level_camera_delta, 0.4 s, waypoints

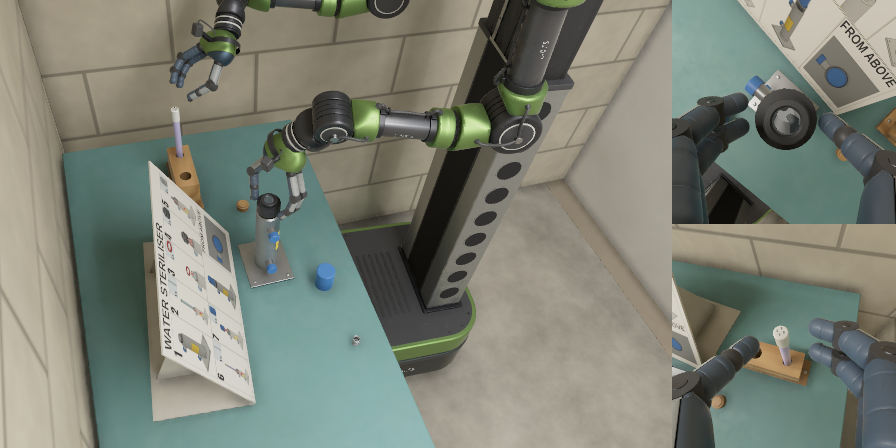R -222 910 1082, -59 63 -50, -64 0 77, 40, tips 0 -29 145, 12 28 146, -12 28 146. L -17 962 815, -19 92 -33, -83 2 55, 58, tips 0 38 146, 12 -37 147, -12 -37 147. Camera 1174, 9 78 62, 99 -12 0

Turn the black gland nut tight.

R500500500500500500499t500500500i500500500m500500500 L496498502499453502501t500500500i500500500m500500500
